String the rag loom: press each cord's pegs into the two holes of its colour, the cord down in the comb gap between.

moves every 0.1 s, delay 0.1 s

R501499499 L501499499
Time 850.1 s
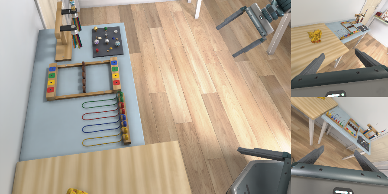C551 R582683480424565491457462582128e695675532 L556669329438561550539469587128e603679227

B500498501
B501492504
B501484508
B502476512
L501499503 B503468516
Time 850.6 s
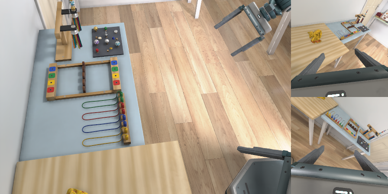C551 R579682483425565490456462581128e691675538 L556669331437560549537468587128e605679232

R501500502 B504461520
B504455523
B505449526
B505443529
B506438531
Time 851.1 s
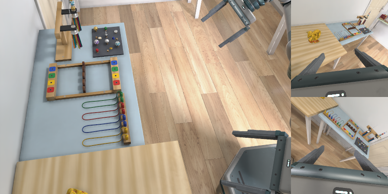C551 R566682498426565483449462577128e672675562 L556669345433560543529468590128e614679250

B507434533
B507431535
B507429536
B508428537
B508427537
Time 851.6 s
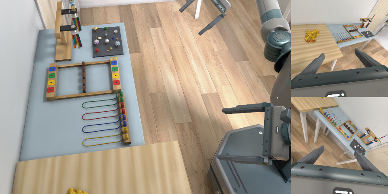C551 R544683518429565473439462570128e641675595 L554669365428561534517469593128e623679277

B508427537
B507428536
B507431535
B507434534
B507438532
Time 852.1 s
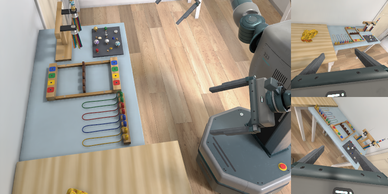C551 R519683535433565464430462561128e605675624 L549669385424561524505469595128e629679307

B506442530
B505448527
B504454523
B503461520
B503467517
